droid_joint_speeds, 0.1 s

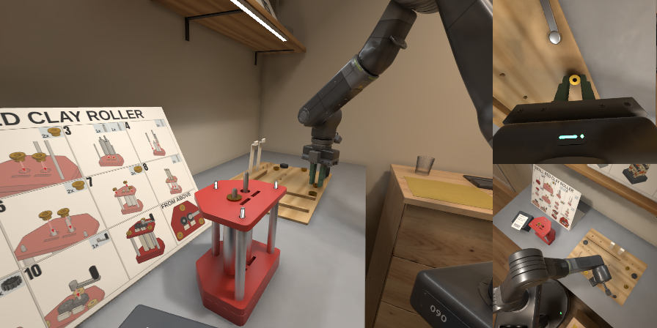R joints 71 46 84 0 50 79, 172 -513 28, 0 -1 -100, -51 86 -1, 21. Torso joints 424. Base. Camera 561 150 291, -20 -94 -28, -98 19 4

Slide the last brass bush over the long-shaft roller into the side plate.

[0.00, -0.12, -0.02, 0.00, 0.14, 0.00, 1.00, 0.001, 0.000, 0.000, 0.00]
